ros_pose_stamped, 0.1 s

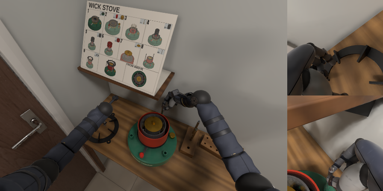R 596 -11 211, -13 46 -88, 97 26 0, 1, tips 15 35 124, 16 57 126, 7 44 65, -10 42 58, -22 41 52. L 535 356 70, 0 0 -100, -31 -95 0, 41, tips 15 -8 125, 15 -86 126, 6 -44 74, -10 -40 66, -21 -39 60. Base. Camera 129 14 771, 68 12 -72, 18 -98 0
right_pose: {position: {x: 0.5960, y: -0.0107, z: 0.2107}, orientation: {x: -0.590, y: -0.768, z: -0.149, w: 0.198}}
right_gripper: {position: 0.0007}
right_thumb: {thumb_x: 0.0149, thumb_y: 0.0351, thumb_z: 0.1240}
right_index: {index_x: 0.0159, index_y: 0.0572, index_z: 0.1258}
right_middle: {middle_x: 0.0067, middle_y: 0.0443, middle_z: 0.0648}
right_ring: {ring_x: -0.0098, ring_y: 0.0421, ring_z: 0.0576}
right_little: {little_x: -0.0215, little_y: 0.0408, little_z: 0.0522}
left_pose: {position: {x: 0.5353, y: 0.3557, z: 0.0696}, orientation: {x: 0.987, y: -0.159, z: 0.002, w: 0.002}}
left_gripper: {position: 0.0415}
left_thumb: {thumb_x: 0.0148, thumb_y: -0.0083, thumb_z: 0.1246}
left_index: {index_x: 0.0152, index_y: -0.0858, index_z: 0.1256}
left_middle: {middle_x: 0.0061, middle_y: -0.0438, middle_z: 0.0743}
left_ring: {ring_x: -0.0102, ring_y: -0.0404, ring_z: 0.0661}
left_little: {little_x: -0.0215, little_y: -0.0391, little_z: 0.0597}
base: {forward: 0.0000, left: 0.0000, turn_left: 0.000}

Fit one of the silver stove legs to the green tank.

right_pose: {position: {x: 0.5962, y: -0.0106, z: 0.2005}, orientation: {x: -0.590, y: -0.768, z: -0.149, w: 0.198}}
right_gripper: {position: 0.0000}
right_thumb: {thumb_x: 0.0154, thumb_y: 0.0419, thumb_z: 0.1220}
right_index: {index_x: 0.0171, index_y: 0.0499, index_z: 0.1235}
right_middle: {middle_x: 0.0066, middle_y: 0.0443, middle_z: 0.0649}
right_ring: {ring_x: -0.0099, ring_y: 0.0422, ring_z: 0.0570}
right_little: {little_x: -0.0212, little_y: 0.0408, little_z: 0.0523}
left_gripper: {position: 0.0418}
left_thumb: {thumb_x: 0.0148, thumb_y: -0.0080, thumb_z: 0.1246}
left_index: {index_x: 0.0152, index_y: -0.0859, index_z: 0.1257}
left_middle: {middle_x: 0.0061, middle_y: -0.0438, middle_z: 0.0737}
left_ring: {ring_x: -0.0102, ring_y: -0.0404, ring_z: 0.0662}
left_little: {little_x: -0.0211, little_y: -0.0391, little_z: 0.0598}
base: {forward: -0.0001, left: -0.0001, turn_left: 0.000}
